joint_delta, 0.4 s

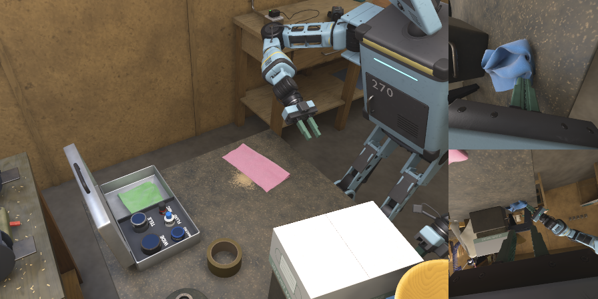R joints 97 56 -95 123 122 -19 126, 412 -52 171, 9 92 -38, -99 10 0, 28. L joints 108 87 -121 125 -156 36 -22, 436 405 35, 64 -7 -77, -76 8 -64, 1. Torso joints 438. Base. Camera 1155 638 930, -38 -66 -65, -87 50 0

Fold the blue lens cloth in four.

L519503512508576525441501
